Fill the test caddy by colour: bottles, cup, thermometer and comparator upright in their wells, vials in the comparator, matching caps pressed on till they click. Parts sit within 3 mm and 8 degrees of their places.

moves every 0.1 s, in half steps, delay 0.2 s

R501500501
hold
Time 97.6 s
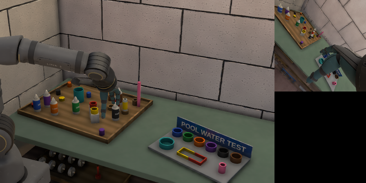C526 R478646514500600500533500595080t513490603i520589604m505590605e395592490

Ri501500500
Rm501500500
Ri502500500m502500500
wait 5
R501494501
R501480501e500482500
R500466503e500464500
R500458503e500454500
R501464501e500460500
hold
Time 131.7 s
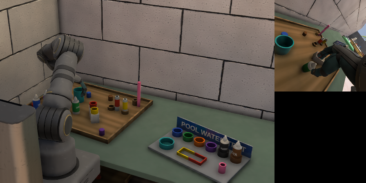C526 R433687617500600500600500502044t512511605i520567606m505568605e442611550

R501544498t501508499i500496499m500497499
Rt500501500i500499500m500499500
R501512498m500498500
hold
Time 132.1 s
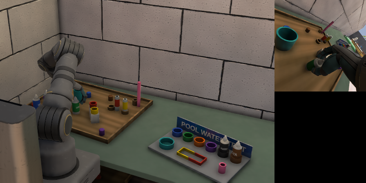C526 R433695617500600500600500502035t513517604i520564605m505565605e442614552

Rt500502500i500497500m500498500
Rt500505500i500495500m500496500
Ri500494500m500496500
Rt500504500i500494500m500496500
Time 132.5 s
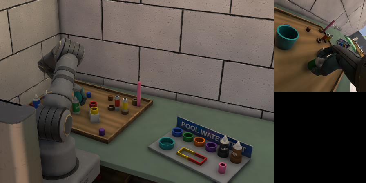C526 R433695617500600500600500502033t513516604i520562606m505563605e442614552

Rt500504500i500494500m500496500
Rt500499500i500499500m500496501
Rm500496501
Rt500503499i500497499m500500499
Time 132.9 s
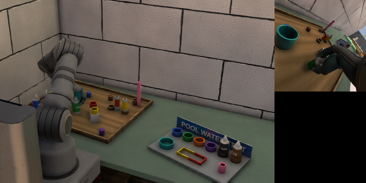C526 R433695617500600500600500502027t513519605i520558606m505559605e442614552

Rt501509499i499494499m500499499
Rt501511498
R503496500m500498499
R503484500i499494499m500497499
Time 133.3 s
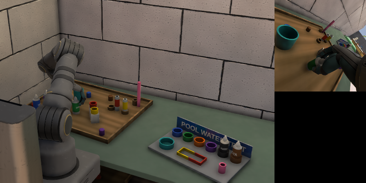C526 R433695617500600500600500503025t513520605i520557606m505558605e442614552

R503470500
R501460498i499493498
R501458498
R503470500t500509498m500496499e505494494
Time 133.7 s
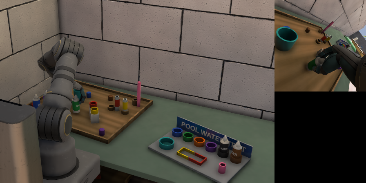C526 R433692617500600500600500503025t513520604i520557606m505558605e442612551

R502484501t500511498i499493498
hold
hold
R501498498
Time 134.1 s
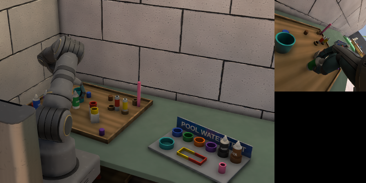C526 R433688617500600500600500502024t512520604i520556605m505558605e442611550

hold
R509490495
R523476490
R542456483
R559438475500502500500
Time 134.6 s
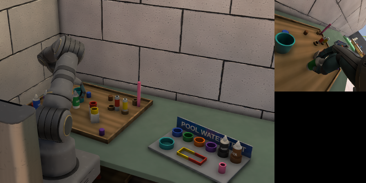C526 R434687617500600501600500503024t512520605i520556605m505558605e443610549

R572438468
R582456466
R595476459t502511497
R610490453e534462442
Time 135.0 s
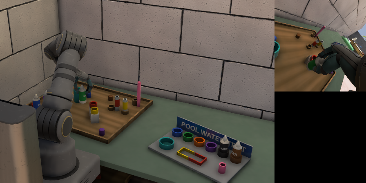C526 R445677612500600501600500502024t512520605i520556605m505558605e447602540

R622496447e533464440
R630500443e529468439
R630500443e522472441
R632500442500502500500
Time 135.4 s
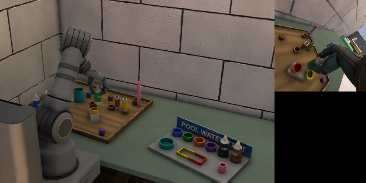C526 R464676604500600501600500502024t513520604i520557605m505558605e452596530

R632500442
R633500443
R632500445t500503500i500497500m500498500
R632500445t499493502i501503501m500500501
